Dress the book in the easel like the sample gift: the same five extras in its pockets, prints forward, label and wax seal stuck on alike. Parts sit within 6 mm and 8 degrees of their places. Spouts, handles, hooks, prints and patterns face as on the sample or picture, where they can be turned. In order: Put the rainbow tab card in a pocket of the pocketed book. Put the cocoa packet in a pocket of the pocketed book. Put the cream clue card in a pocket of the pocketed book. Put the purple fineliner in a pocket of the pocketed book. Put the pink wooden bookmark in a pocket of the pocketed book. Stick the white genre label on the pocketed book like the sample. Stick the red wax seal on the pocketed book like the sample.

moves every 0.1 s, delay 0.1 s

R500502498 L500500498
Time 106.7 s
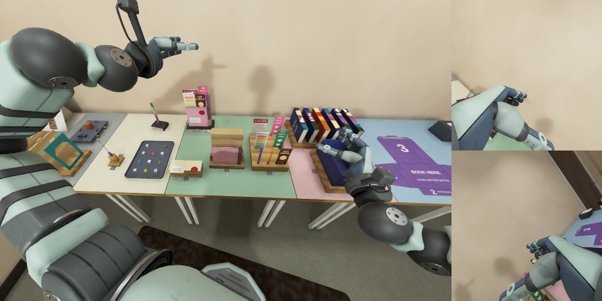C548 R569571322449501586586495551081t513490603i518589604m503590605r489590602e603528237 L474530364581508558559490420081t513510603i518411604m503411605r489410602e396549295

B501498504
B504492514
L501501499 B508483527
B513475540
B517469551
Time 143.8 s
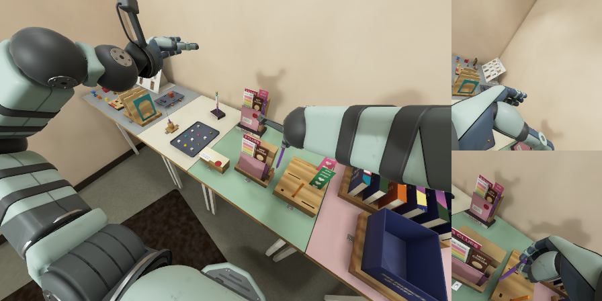C548 R547591338488598517573496569001t513535603i519551604m503546601r491534555e550512253 L474530364581508558559490420081t513510603i518411604m503411605r489410602e397548295

R490499508e496507509
R497500502501500500500
hold
R501501497
hold
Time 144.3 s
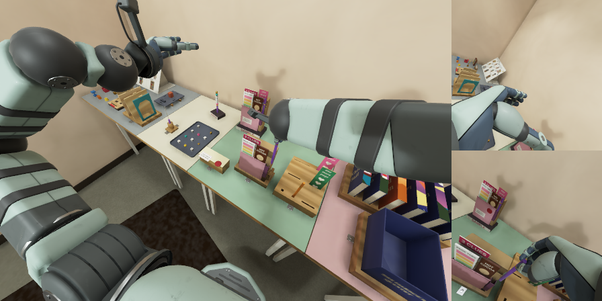C548 R543590341489598518573496569001t513535603i519551604m503546601r491534555e548515256 L474530364581508558559490420081t513510603i518411604m503411605r489410602e397548295

R499501498500500501500
R498502498501500502500
R498504499501500503500
R500505501501500503500
R501506501501500502500
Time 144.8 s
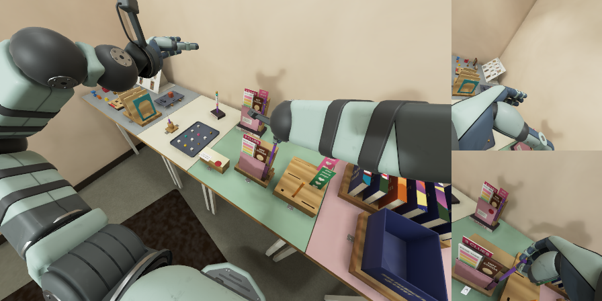C548 R542591341486597518573498569001t513535603i519551604m503546601r491534555e549515256 L474530364581508558559490420081t513510603i518411604m503411605r489410602e397548295

R501508499
R501509498500500501500
R500508498
R501505499
hold
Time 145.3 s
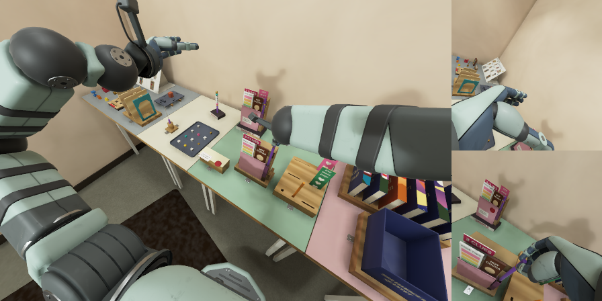C548 R542595342484597519573499569001t513535603i519551604m503546601r491534555e551516258 L474530364581508558559490420081t513510603i518411604m503411605r489410602e397548295

hold
R500500498
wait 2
R501511499
R501522499
R501525499
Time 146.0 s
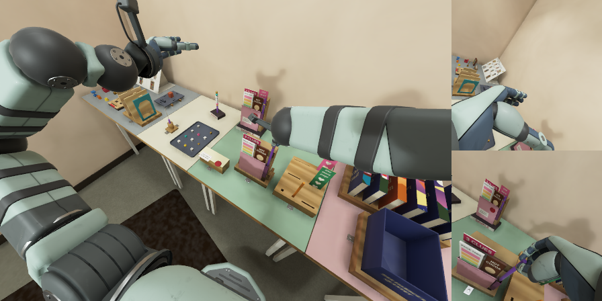C548 R542597342484597519573498569001t513535603i519551604m503546601r491534555e551517259 L474530364581508558559490420081t513510603i518411604m503411605r489410602e397548295

R501521499499500500500
R500513498
hold
hold
hold
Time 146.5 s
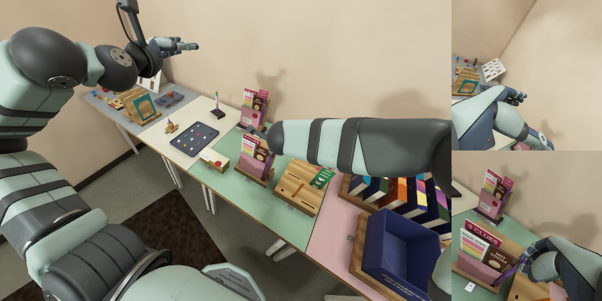C548 R542605342484597518573499569001t513535603i519551604m503546601r491534555e550520263 L474530364581508558559490420081t513510603i518411604m503411605r489410602e397548294

R501504499t500505499i500497499
R501508499t500502500i500499500
R501508499t500499500i500501500m500501500
R501506499
hold
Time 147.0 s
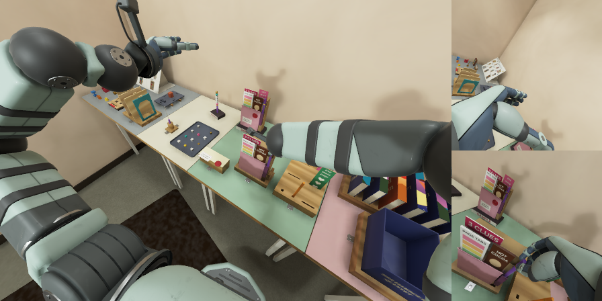C548 R542607342484597518573499569002t513534604i519552604m503546601r491534555e550521264 L474530364581508558559490420081t513510603i518411604m503411605r489410602e397548295

hold
hold
Ri500499500
R503494498501499501500t500497500i500502500m500504501
R507483496502498503500t500496500i499504500m499506501
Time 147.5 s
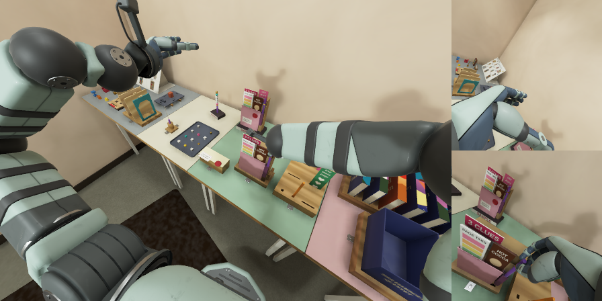C548 R542608342484597518572499569004t513534604i519553604m503546601r491534555e551521263 L474530364581508558559490420081t513510603i518411604m503411605r489410602e397548295

R518479498504497505500i499504500
R535485504505496506500t500493501i500504501m501504502
R547495508505495506500t500493501i501502501m502503502
R552504510505495506500t500494501i502501501m502503503
R553509509505495506500t500496500
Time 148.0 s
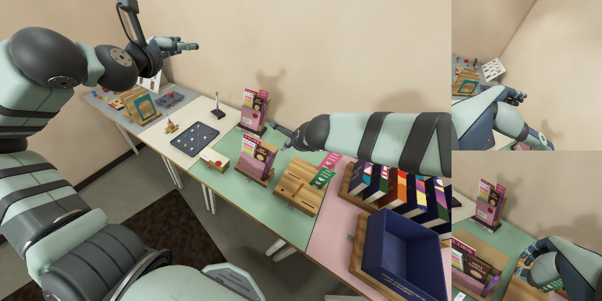C548 R556601344475594523568500573017t513526604i519558605m504553603r491534555e566518258 L474530364581508558558490420081t513510603i518411604m503411605r489410602e397548295

R552511508505495506500i501499500m501502501
R552512507505495506500i500498500
R553513506505496506500
R553513506505496506500
R552513507505495506500
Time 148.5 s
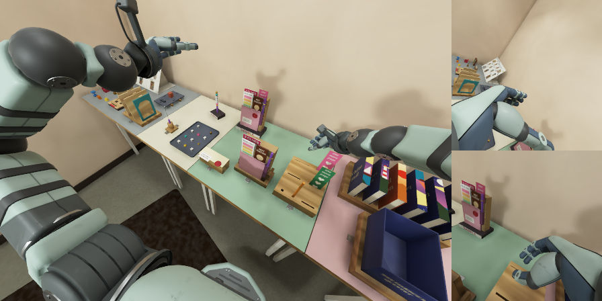C548 R583607349462588528561501579021t513523604i520557605m505556605r491534555e590529255 L474530364581508558559490420081t513510603i518411604m503411605r489410602e396549295

R551514507505495506500
R550514507505496506500
R544517505505497505500
R532523503504497504500
R519525502502498503500
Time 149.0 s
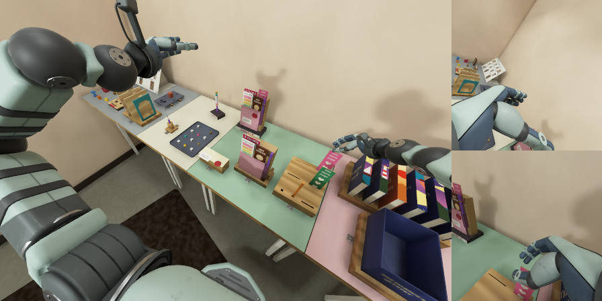C548 R610614353450581531554500584021t513522604i520556605m505556605r491534555e604547254 L474530364581508558559490420081t513510603i518411604m503411605r489410602e396549295

R509523501
R502516500
R499507499
hold
hold
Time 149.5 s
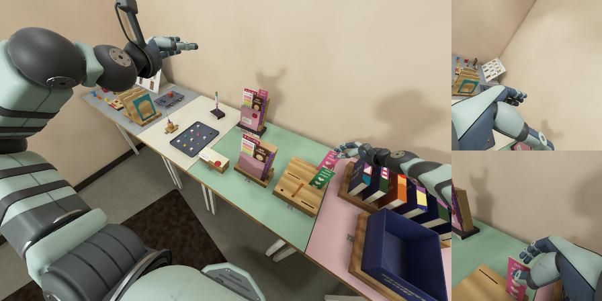C548 R615624354447579532552500585021t513522604i520556605m505556605r491534555e607557256 L474530364581508558559490420081t513510603i518411604m503411605r489410602e396549294

hold
hold
hold
R499501499
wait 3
Rt500504500i499498500m499497500
Rt500506500i499495499m499495498
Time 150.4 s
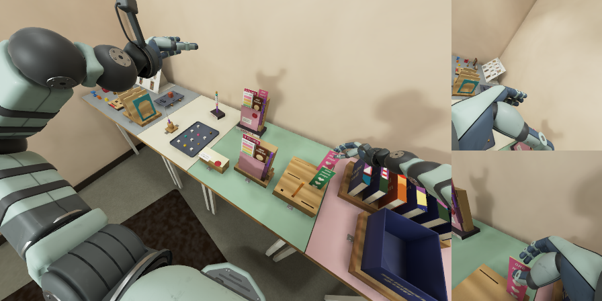C548 R615624354447579532552500585021t513523604i520556605m505556605r491534555e607557257 L474530364581508558559490420081t513510603i518411604m503411605r489410602e396549295

Rt500506500m499495498
Rt501507499i499495498m499495498
Rt501507499i499495499m499495498
Rt501507499i499495499m499495498
Rt501507499i500496499m500495498
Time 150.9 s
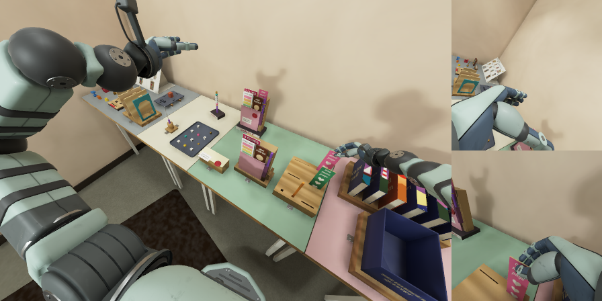C548 R615624354447579532552500585003t514532604i518549603m504548602r491534555e607557257 L474530364581508558559490420081t513510603i518411604m503411605r489410602e396549295

Rt501507498i500495498m500496498
Rt501509497m500496498
Rt501511496i499495498m500496497
Rt501512495m501496497
Rt500512495
R499498499
R499489499t500512495
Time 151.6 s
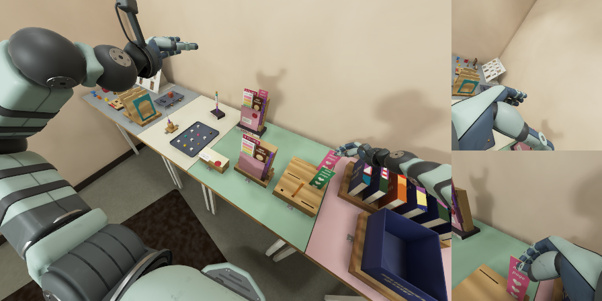C548 R615624354447579532552501585000t514536603i518547603m504546601r491534555e607557257 L474530364581508558559490420081t513510603i518411604m503411605r489410602e396549295

R500479498
R500471498
R497468498
R489465497501499500500
R480463496
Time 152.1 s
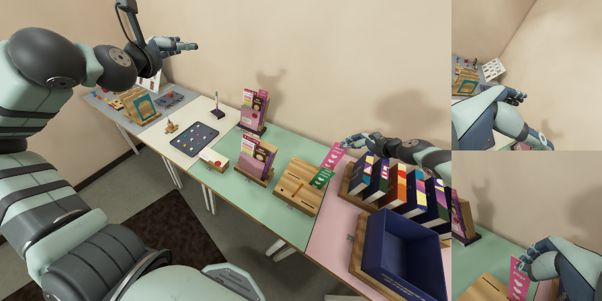C548 R614610354447579532552500585000t514536603i518547603m504546600r491534555e606549254 L474530364581508558559490420081t513510603i518411604m503411605r489410602e396549295

R471462496501500500500
R464463495502499500500
R462463494502499500500
R462464494502499501500e489476488
R462464494502499501500e488478489
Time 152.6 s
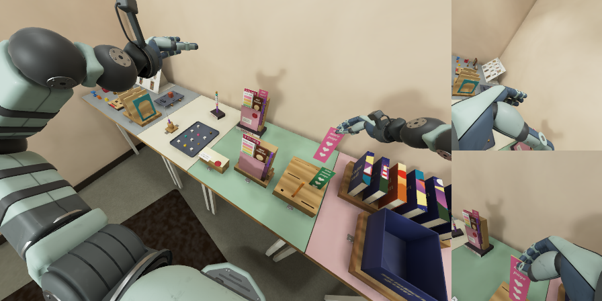C548 R596590352447577534551497586000t514536603i518547603m504546600r491534555e601533247 L474530364581508558559490420081t513510603i518411604m503411605r489410602e396549295

R463464494502499500500e485478490
R462464495502499500500
R461466495
R460471494502499501500
R458477495
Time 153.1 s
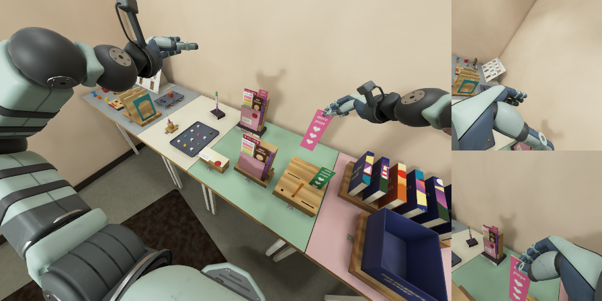C548 R575570350446576536550495586000t514536603i518547603m504546600r491534555e593521242 L474530364581508558559490420081t513510603i518411604m503411605r489410602e396548295

R458484496502500501500
R458491496502500500500
R459497497502500500500
R461500497
R468502497501500501500
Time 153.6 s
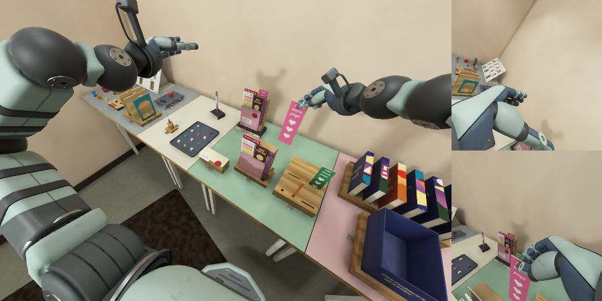C548 R550564349445574538550492586000t514536603i518547603m504546600r491534555e581513242 L474530364581508558559490420081t513510603i518411604m503411605r489410602e396548295

R477502498
R489501498
R498501498501499500500
hold
hold
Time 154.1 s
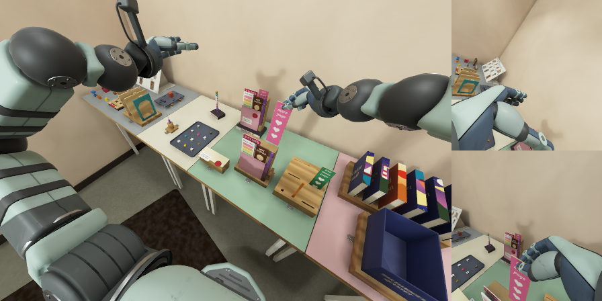C548 R544564349444573539549491587000t514536603i518547603m504546600r491534555e578513243 L474530364581508558559490420081t513510603i518411604m503411605r489410602e397548295

hold
hold
R500500498
hold
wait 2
R500504495501499501500
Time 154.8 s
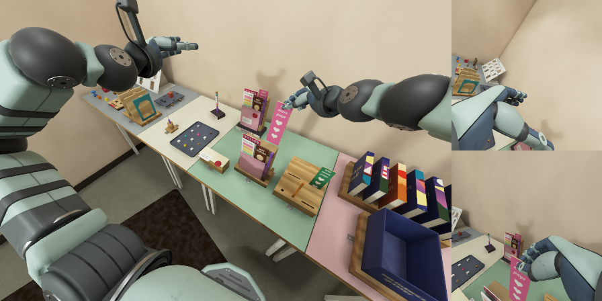C548 R544564349444573539549491587000t514536603i518547603m504546600r491534555e578513243 L474530364581508558559490420081t513510603i518411604m503411605r489410602e396548295

R498508492501498501500
R497510492501498501500
R497509493
R498509493501499500500
R498509494
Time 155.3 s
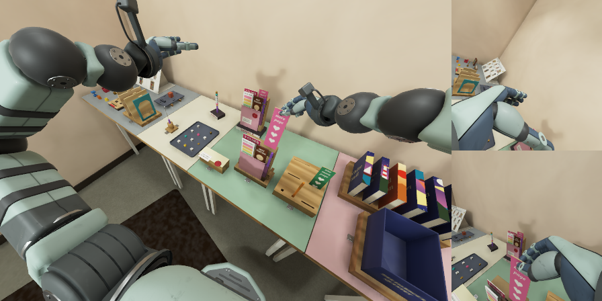C548 R542568346442572539547491588000t514536603i518547603m504546600r491534555e580513242 L474530364581508558559490420081t513510603i518411604m503411605r489410602e396548295

R498509494501500500500
R499509494
R501509496501500501500
R504510497502500502500
R506511499503500503500
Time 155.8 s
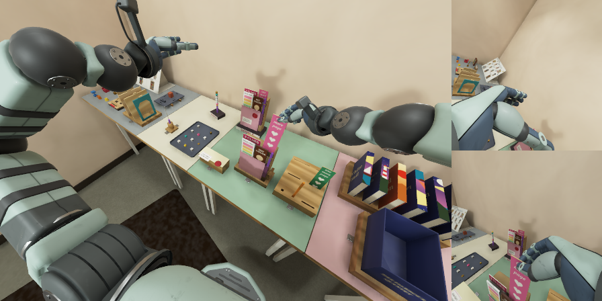C548 R542573344441570540547489588000t514536603i518547603m504546600r491534555e582515243 L474530364581508558559490420081t513510603i518411604m503411605r489410602e396548295

R507510500503500503500
R505509499502500503500
R503509498
R502507498
R502507498
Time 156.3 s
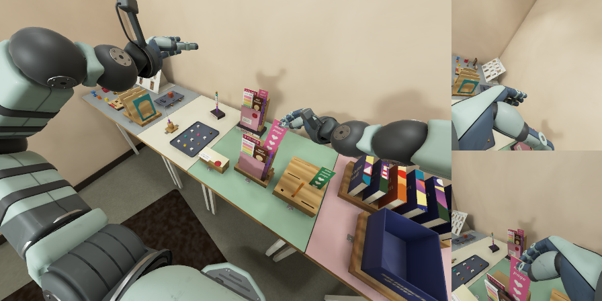C548 R544577344439567542547489587000t514537603i518547603m504546600r491534555e585517244 L474530364581508558559490420081t513510603i518411604m503411605r489410602e396548295

R503507497
R503507497
R500507499499500499500
R497509501497500498500
R494512504496500497500
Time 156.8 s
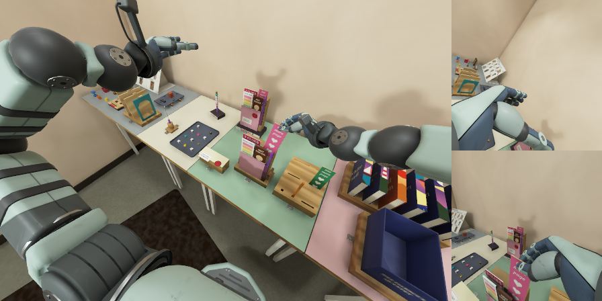C548 R544581344439568541547489587000t514537603i518547603m504546600r491534555e586519245 L474530364581508558559490420081t513510603i518411604m503411605r489410602e396548295

R492514507494500497500
R492515508494500497500
R494516507495500497500
R497519503497500498500
R500521499
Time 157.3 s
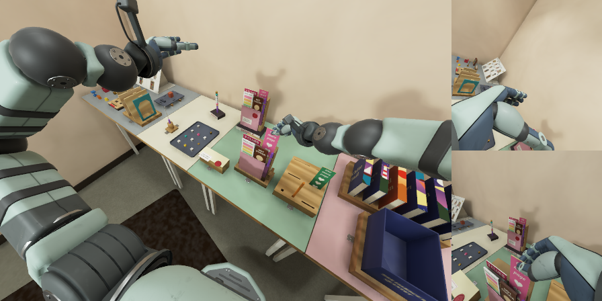C548 R541589348443575534547495588000t514537603i518547603m504546600r491534555e580520252 L474530364581508558559490420081t513510603i518411604m503411605r489410602e396548295

R501521498
R501517498
R500511498
hold
hold
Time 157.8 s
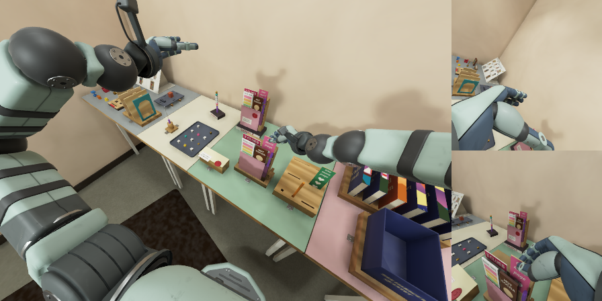C548 R541598348444575534547495588000t514537603i518547603m504546600r491534555e580523257 L474530364581508558559490420081t513510603i518411604m503411605r489410602e396548295

hold
R501504499t499497501i502506502m501507505
R501508499t499502500i502504502m501505504r500500499
R501508499t500506498i501500500m501501502r500500497
R501505499t500505497i500497499
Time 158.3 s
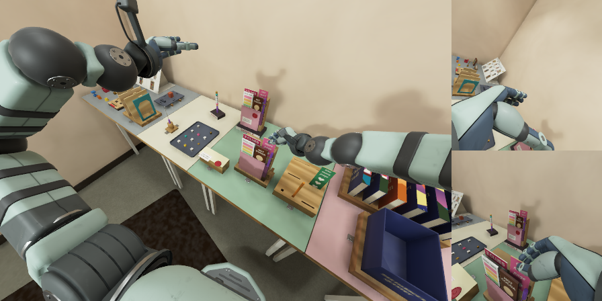C548 R541600348444575534547495588002t513537603i519551605m505550604r491534555e580524258 L474530364581508558559490420081t513510603i518411604m503411605r489410602e396548295

R500503498t499491501i501498500m500499501r500500501
Rt499489502i501498501
Rt499489502
R501501499t500497501r500500501
Rt500501500
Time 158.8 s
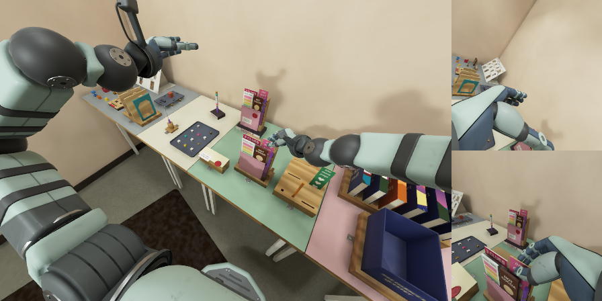C548 R541601348444576534547495588009t512527605i520549605m505549605r491534555e580525259 L474530364581508558559490420081t513510603i518411604m503411605r489410602e396548295

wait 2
Li501500500r500507501
Lm501500500r500532497
Li502500500m502500500r501553476
Lr502545460
Lr501522459
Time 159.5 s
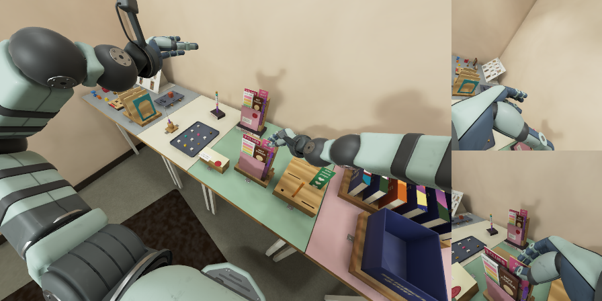C548 R541601348444575534547495588007t512529604i520549605m505549605r491534555e580525259 L474530364581508558559490420081t513510603i519411604m504411605r490445597e396548295

hold
Lr501500492
Lr500500497
R501495498t500497500i500504500m500504500 L501504498499500499500t500497501i500506501m500503500
R501485498t500493500i500507500m500507500 L500509498498499498500t500493501i500510501m500507500
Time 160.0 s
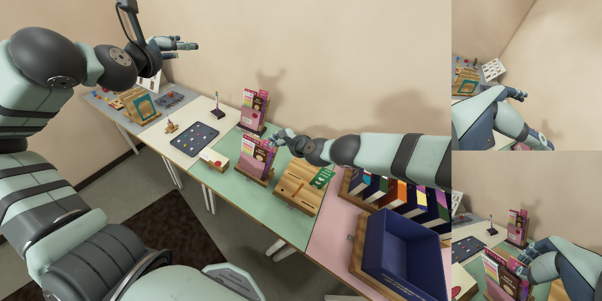C548 R541601348444575534547495588007t512529604i520549605m505549605r491534555e580525259 L474530364581508558559490420081t513511603i520411604m505411605r492467557e396548295

R506479495t500490500i500510500m500510500 L499516497496498497500t500490501i500511500m500510500
R515480491t500489500i500511500m500511500 L499522496494497495500t500489500i500510500m500511500
R525486487t500489500i500511500m500511500 L500530495492496493500t500490500i500510500m500511500
R531492484t500489500i500511500m500511500 L500539495489495491500t500490500i500511500m500511500
R534497483t500491500i500508500m500508500 L499546496487495490500t500489500i500510500m500511500
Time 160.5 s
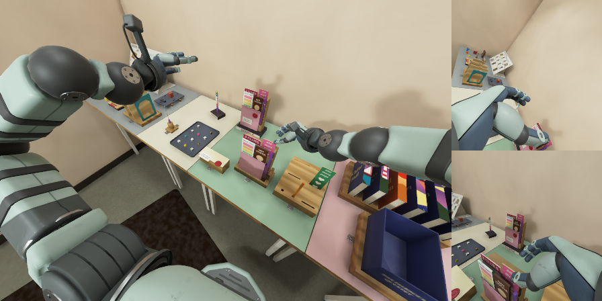C548 R549591344444575534547495588037t512515604i520564605m505565605r491534555e586520248 L473542363579507561561475425056t513496604i520429605m505426605r491467556e396551295

R534498483 L498548496486494490500t500493500i500505500m500505500
R532498483 L497547495486494490500t500496500i500503500m500505500
R531497483 L497547495487494490500t500497500m500504500
R526498485 L498547495487494490500t500496500
R518499490 L498546495487495489500t500492499i500505499m500504499
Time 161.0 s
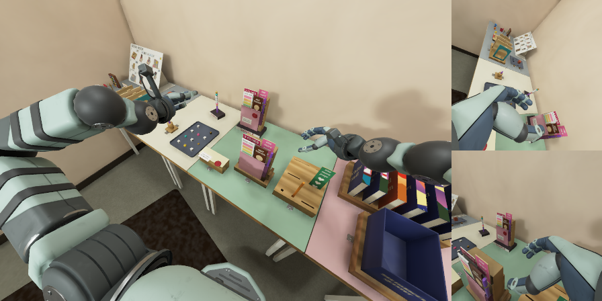C548 R564590336443575534547495588050t512508604i520570605m505571605r491534555e595521238 L471565362573508567561448440038t513487605i520437605m505436605r491467556e395554297

R511500495e508504493 L497546496487495489500t500499500i500501500m500501500
R504500498 L497547496486494490500t500501500i500499500
L497548496486494490500t500502500
L497547496487494490500
L497546495487495490500
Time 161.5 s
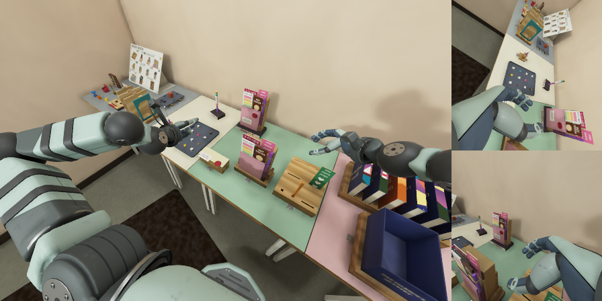C548 R569589334443575534547496588050t512508604i520570605m505571605r491534555e599523234 L470591360568512573553424463034t513484604i520438605m505438605r491467556e394561298

L497546495487495489500
L497546496487494489500
L497546496487494490500
L497547496487495490500
L498547496487495489500
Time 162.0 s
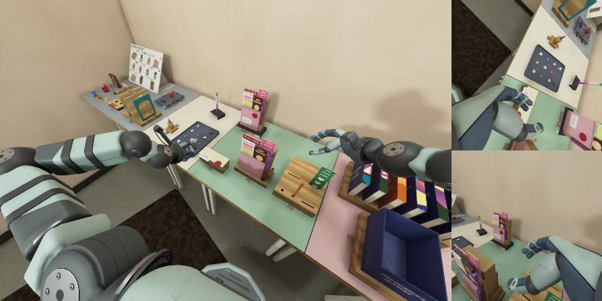C548 R569589334443575534547496588050t512508604i520570605m505571605r491534555e599523234 L468617358562517577539408489034t513484604i520437605m505438605r491467556e391569296

L498546497487495489500
L499545499488495490500
L502542503490496492500
L506537507492497494500
L509529511494498495500
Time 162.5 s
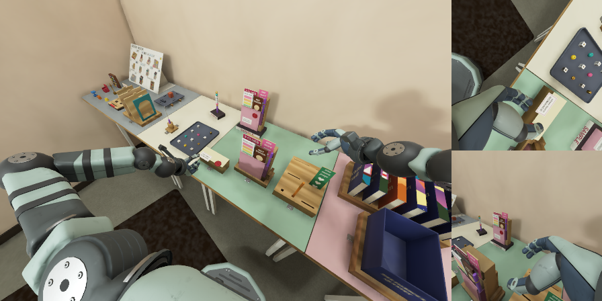C548 R569589334443575534547496588050t512508604i520570605m505571605r491534555e599523234 L467642358558524578520403514034t513484604i520437605m505438605r491467556e393573298

L511520513497499497500
L509512509
L504505503
hold
L500500498500500500500
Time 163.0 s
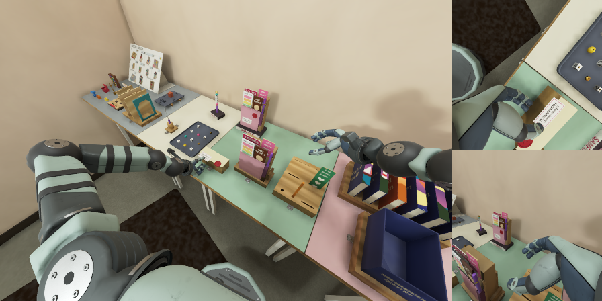C548 R569589334443575534547496588050t512508604i520570605m505571605r491534555e599523234 L471652363558525578515403520034t513484604i520437605m505438605r491467556e400573306

hold
L502501502t500497500i500503500m500504500
L505504506t500495500i500504500m500505500
L507505508500499500500i500504500m500505500
L508502508t500496500i500504500m500505500
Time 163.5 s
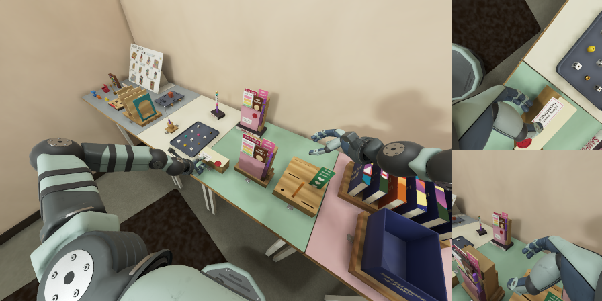C548 R569589334443575534547496588050t512508604i520570605m505571605r491534555e599523234 L472652365558526578515403520029t513482604i520440605m505441605r491467556e401573308

L506500505t500497500i500504500m500505500
L502501501t500497500i500504500m500505500
Lt500497500i500504500m500505500
Lt500496500i500504500m500505500
L500500499i500504500m500505500
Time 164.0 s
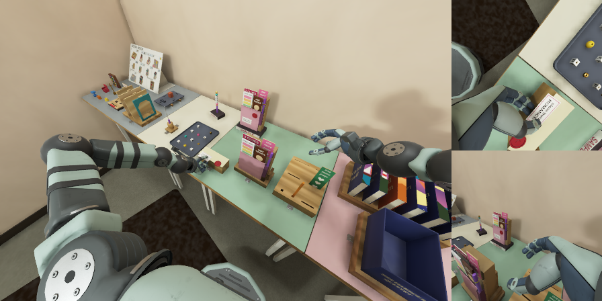C548 R569589334443575534547496588050t512508604i520570605m505571605r491534555e599523234 L474653367557526578515403521017t513477604i520446605m505448605r491467556e404572310

Lt500496500i500505500m500505500
Lt500496500i500505500m500505500
Lt500496500i500505500m500505500
Lt499496500i500505500
Lt499496500i500505500
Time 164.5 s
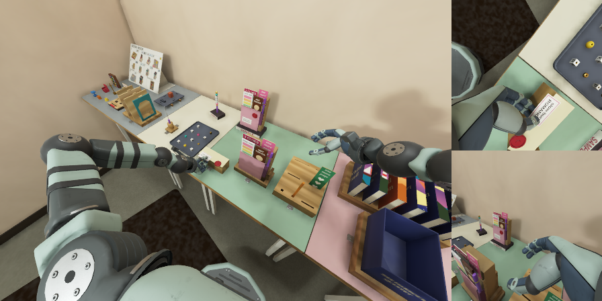C548 R569589334443575534547496588050t512508604i520570605m505571605r491534555e599523234 L474653367557526578515403521004t513471604i520453605m505456606r491467556e404572310

Lt500496500i500504500
Lt500499500i500502500m500501499
Lt501494497i499503498m500505497r500499499
Lt501487495i498506497m499508496r500500497
Lt502483493i498508496m499509495
